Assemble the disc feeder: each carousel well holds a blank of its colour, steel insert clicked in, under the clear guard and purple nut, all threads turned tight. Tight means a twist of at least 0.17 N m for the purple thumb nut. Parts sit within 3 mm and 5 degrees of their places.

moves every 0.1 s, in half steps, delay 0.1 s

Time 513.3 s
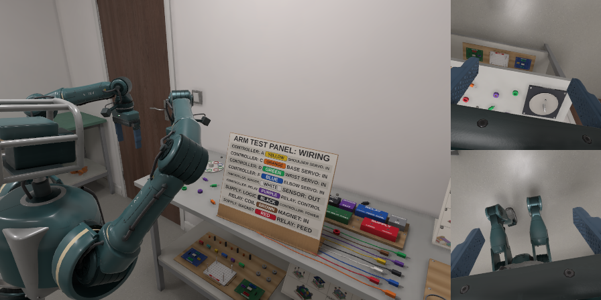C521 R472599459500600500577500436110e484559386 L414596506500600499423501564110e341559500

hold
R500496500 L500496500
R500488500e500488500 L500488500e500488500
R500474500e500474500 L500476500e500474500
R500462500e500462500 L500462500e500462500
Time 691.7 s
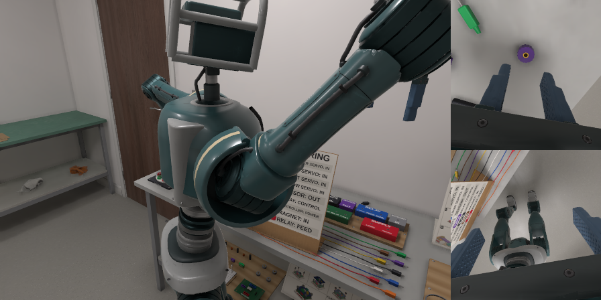C521 R593540404500600500522500402110e558500340 L471664552498600502455500411038e437547530

L504504499
hold
hold
L500512502
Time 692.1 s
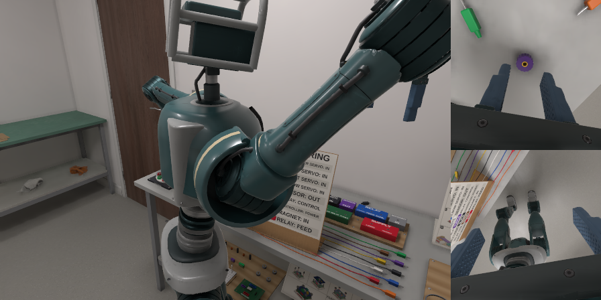C521 R593540404500600500522500402110e558500340 L473666552500600500462500407038e438548531

L502526502
L503532503
L502532502
L502528500e512518513
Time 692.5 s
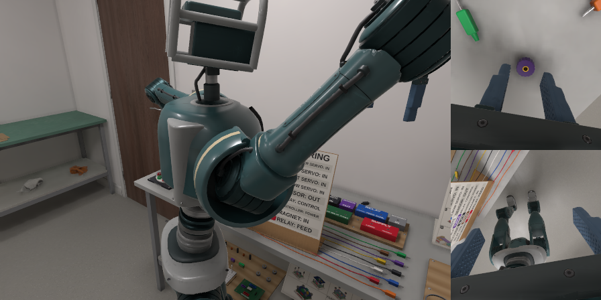C521 R593540404500600500522500402110e558500340 L473670552500600500462500407038e440551533

L500522500e507518508
L500516500
L500510500500500500462
hold
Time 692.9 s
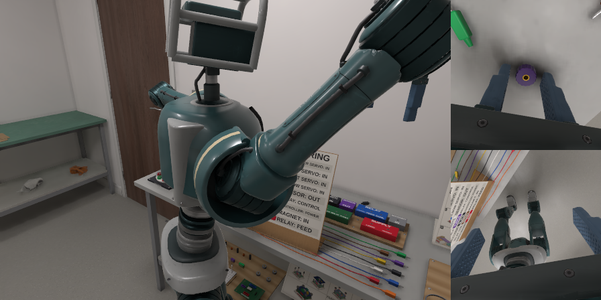C521 R593540404500600501522501402110e558500340 L473675552500600500462500408038e442554536

hold
L498500500
hold
hold
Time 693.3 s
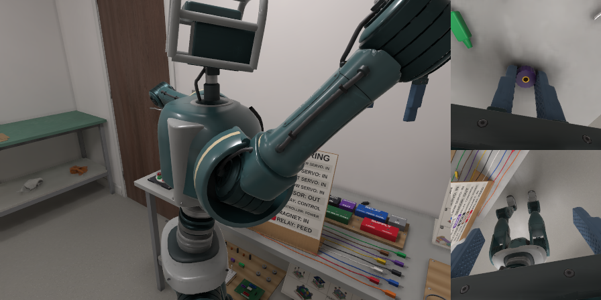C521 R593540404500600500522501402110e558500340 L473675552500600500462500408023e442554536

L500496500
L500478500500496500500
L498460502498486498500
L489452506499454496500
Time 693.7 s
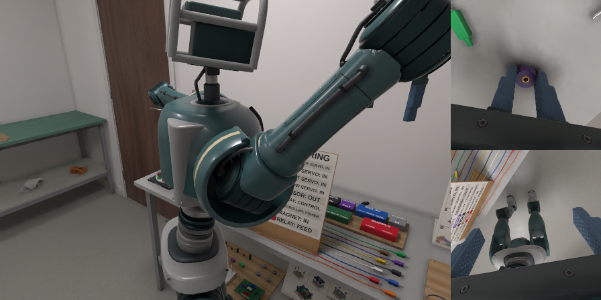C521 R593540404500600500522500402110e558500340 L473674552500600500463500407023e441553535

L481458510499424494500e460484459
L478466516499408494500e458494456
L478476518500404492500e464498459
L478482518502406492500e471500465
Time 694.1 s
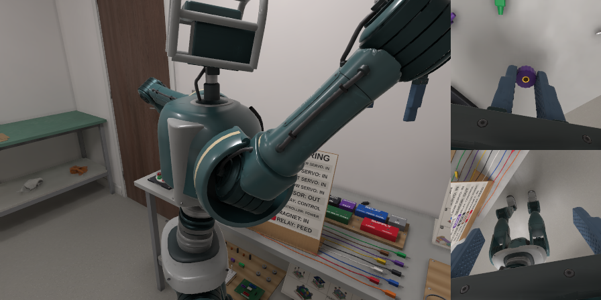C521 R593540404500600500522500402110e558500340 L470665554504600501510500401023e433549527

L475484519504404493500e488486481
L475488521506402493500e498478491
L473492523505402495500e509474504
L471494522505404497500e507482504
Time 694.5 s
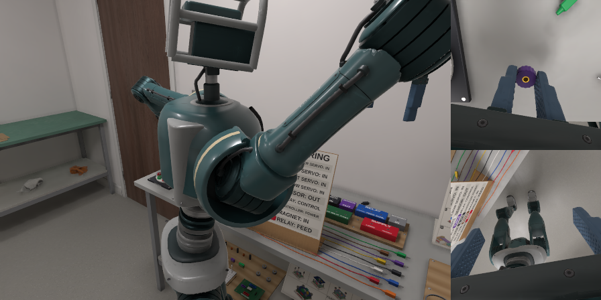C521 R593540404500600501522501402110e558500340 L465661558507600507572500431023e430547522

L468494524507402497500
L468494526506402499500
L468496526504402501500
L468496526502402500500
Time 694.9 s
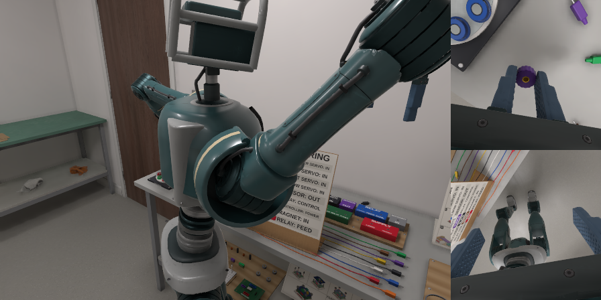C521 R593540404500600500522500402110e558500340 L459660563501599514600500494023e430545522

L466496525502400500500e493520496
L466496525500402500500e494522499
L466496525498402498500e499520504
L466496525498404498500e503516507
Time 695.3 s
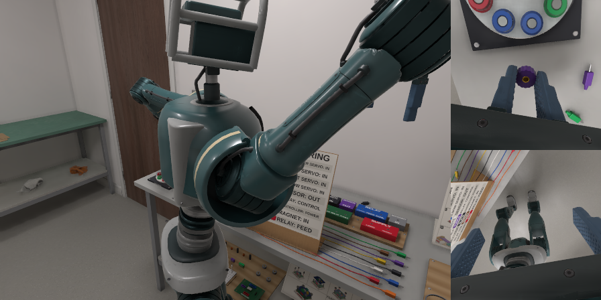C521 R593540404500600501522501402110e558500340 L451659569490599512579500562023e429549521

L466496525497404497500e503518507
L468496526497404495500e503520507
L467494528499404494500e503518507
L469494528500404492500e501520504
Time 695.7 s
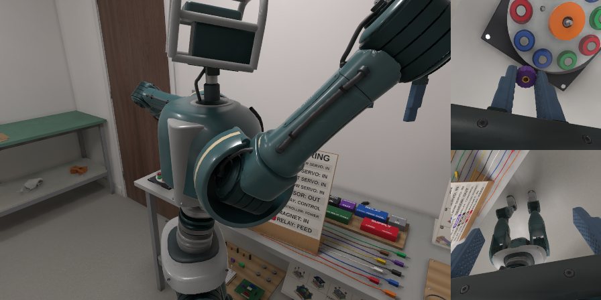C521 R593540404500600501522501402110e558501340 L444658574488599502520500598023e429553522

L467494530502404492500e501520504
L467494530504404493500e501520504
L467494530504404493500
L469494528506408493500
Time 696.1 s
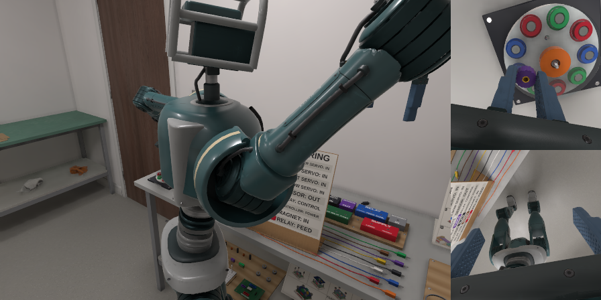C521 R593540404500600500522500402110e558500340 L437657580494600497451500587023e430557523

L472498527507420495500
L479504522505440497500
L487506514505462497500e500514502
L494504507502480498500e497510497
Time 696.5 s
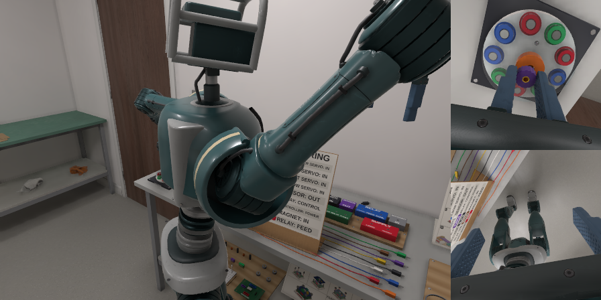C521 R593540404500600501522501402110e558501340 L431656586499600499411500546023e431559525

L496502501
hold
hold
L502506500
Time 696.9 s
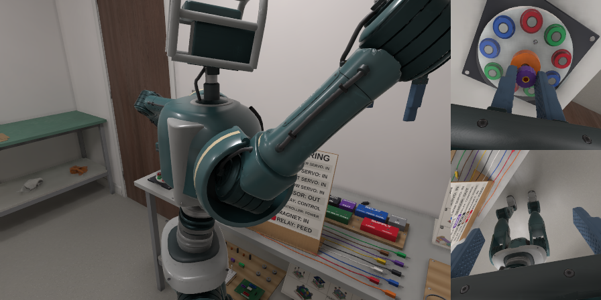C521 R593540404500600500522500402110e558500340 L431657586500600500407500538023e430561524

L502514500
L502514500
L500510500
L500508500
